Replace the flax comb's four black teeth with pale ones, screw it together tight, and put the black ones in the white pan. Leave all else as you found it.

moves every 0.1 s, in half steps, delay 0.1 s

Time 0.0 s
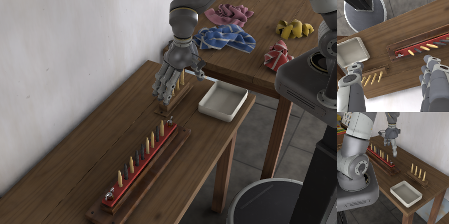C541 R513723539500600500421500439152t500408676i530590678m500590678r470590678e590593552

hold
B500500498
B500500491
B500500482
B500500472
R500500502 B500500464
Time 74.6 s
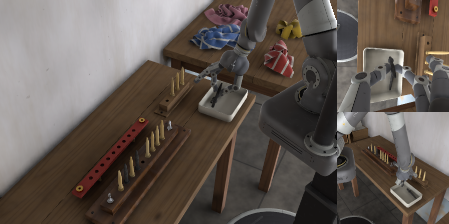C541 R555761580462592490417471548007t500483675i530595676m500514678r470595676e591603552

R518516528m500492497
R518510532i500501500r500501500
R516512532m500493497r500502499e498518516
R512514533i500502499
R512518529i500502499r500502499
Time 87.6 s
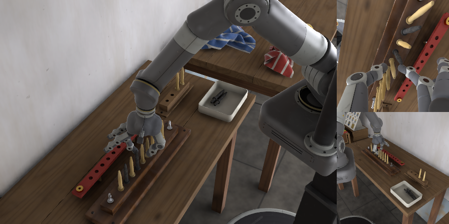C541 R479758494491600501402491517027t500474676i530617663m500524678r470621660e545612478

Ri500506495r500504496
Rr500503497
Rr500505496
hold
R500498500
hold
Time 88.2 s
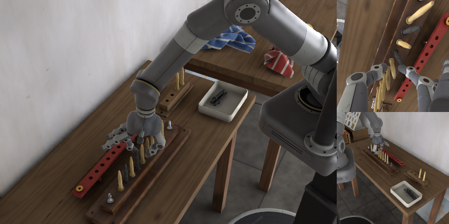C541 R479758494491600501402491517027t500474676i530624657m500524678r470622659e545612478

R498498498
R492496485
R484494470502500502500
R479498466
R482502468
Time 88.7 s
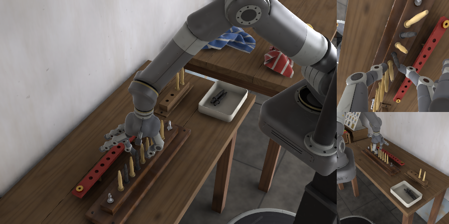C541 R477757490491600501402491517027t500474676i530624657m500524678r470623658e545612475

R490504483
hold
hold
hold
Rt500504500m500496500r500501499
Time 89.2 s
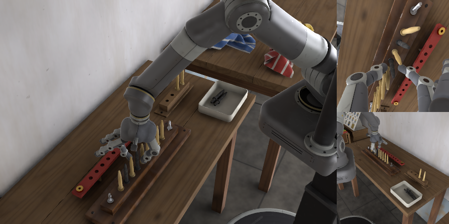C541 R475758486491600502402490517027t500474676i530624657m500524678r470623658e545614472

hold
Rt500504500m500496500
Rt500504500m500496500
Rt500504500m500496500r500502498
Rt500504500m500496500
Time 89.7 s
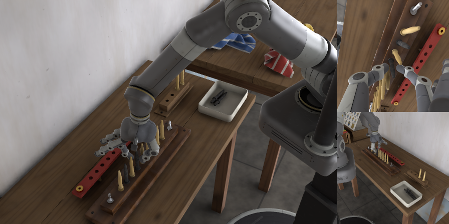C541 R475758486491600502402490517017t500478675i530624657m500519678r470623659e545614472

Rt500504500m500496500
Rt500504500m500496500
Rt500504500m500495500
Rt500501500m500498499
Rt500504498i500497503m500493497r500501499
Rt500507497i500493506m500488495r500497503
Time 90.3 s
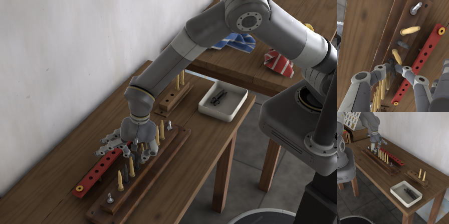C541 R475757486491600502402490517009t500483676i530624657m500515678r470622660e545614472

Rt500508496i500493506m500486494r500493506
Rt500509497i500492506m500486494r500491507
Ri500492506r500492506
Ri500492506r500494505
Ri500492505r500495503
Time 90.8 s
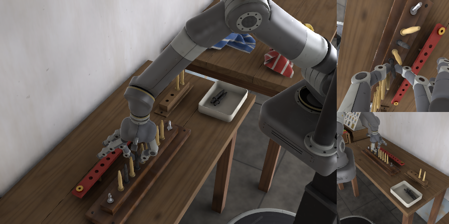C541 R475758486491600502402490517007t500483675i530615665m500513677r470613667e545614472

Ri500492505
Ri500493504
Ri500492504
R500490500
R500472500i500494503
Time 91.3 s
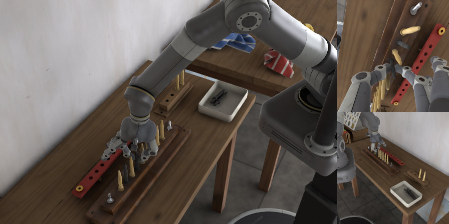C541 R475758486491600502402490517007t500484675i530603673m500514677r470602674e545614472

R500454500i500494502
R502444500e529472492
R502428502
R502410502
R512404513500502500500
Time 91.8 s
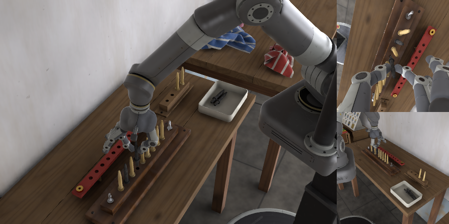C541 R475744486490600501402490517007t500484675i530594676m500514677r470602674e552607472

R528412531498504502500
R547436550497504504500
R561464569497506504500
R571488577497508504500
R571498577495508505500e546470540
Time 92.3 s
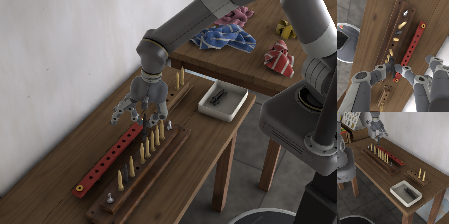C541 R484724496487599500403487521007t500484675i530594676m500514677r470602674e568593480

R573500577495506507500e544474541
R573502577495506507500
R573502577497508506500
R571502577497508504500
R571502577495508505500
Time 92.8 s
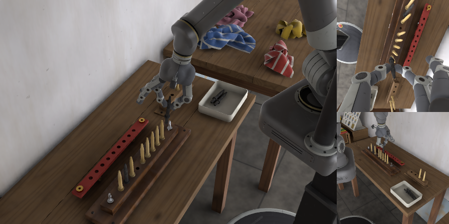C541 R504724518480598496406481528007t500484675i530594676m500514677r470602674e581585492

R573502577495508507500
R573500579497508506500
R573500577497506504500
R570502576497506504500
R571504577495508505500
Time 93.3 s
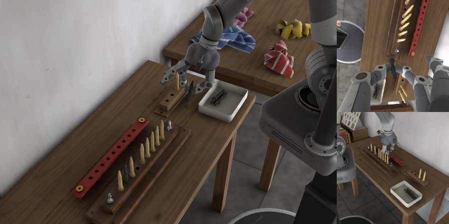C541 R524724539473596494409477535007t500484675i530594676m500514677r470602674e591583502

R573502579495508507500
R573502577497508506500e504504528
R570508576497508504500e492508533
R568518574497506504500e482516547
R564538570497506506500
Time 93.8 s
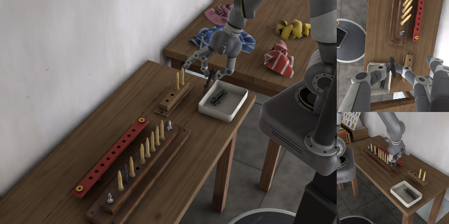C541 R544725561467594491414473543007t500484675i530594676m500514677r470602674e593583511

R554560559497506504500
R540578543498504502500
R523590525498502502500
R512584513
R504564503e472538548
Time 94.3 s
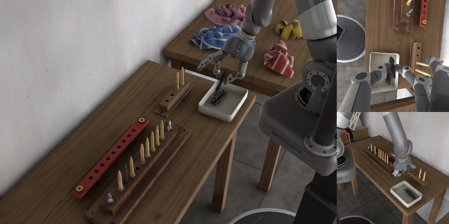C541 R557743575462592489417471548006t500484675i530594676m500514677r470602674e583594533

R502536500e481522523
R499512496
R500502498
hold
hold
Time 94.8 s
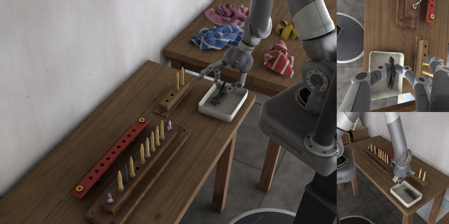C541 R557752575462592490417471548007t500484675i530594676m500514677r470602674e579600540

hold
hold
R498498500
hold
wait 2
R500518502t500508497m500489496r500506496
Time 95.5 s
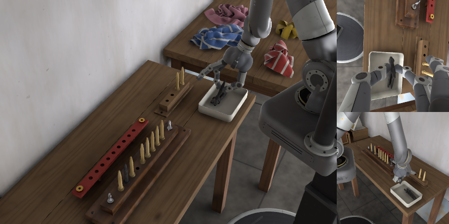C541 R557752575462592490417471548007t500484675i530594676m500514677r470602674e579600540

R500536502t500507498m500491497
R503548508t500506497m500492497
R508550513t500505498m500492497
R513536521
R516516530502500502500i500501500m500493497
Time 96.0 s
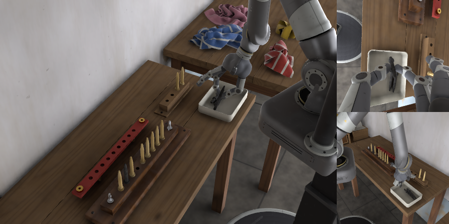C541 R558762577462592489417471548007t500484675i530594676m500514678r470603674e576607548

R518510532r500506496
R516512532t500504498i500502500
R514514530i500502499m500493498r500506496
R512518531i500502499r500506496
R512520529i500502499r500506496
